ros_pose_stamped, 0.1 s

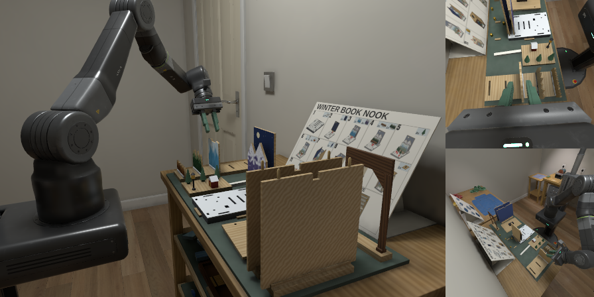R 525 280 172, 0 -58 -82, -100 1 -1, 26. Base. Camera 143 -770 377, 36 90 -24, 92 -38 -3
pose: {position: {x: 0.5250, y: 0.2803, z: 0.1721}, orientation: {x: 0.670, y: -0.678, z: 0.215, w: 0.213}}
gripper: {position: 0.0263}
base: {forward: 0.0000, left: 0.0000, turn_left: 0.000}

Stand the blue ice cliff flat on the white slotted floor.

pose: {position: {x: 0.5234, y: 0.3175, z: 0.1621}, orientation: {x: 0.670, y: -0.679, z: 0.213, w: 0.212}}
base: {forward: -0.0001, left: 0.0000, turn_left: 0.000}
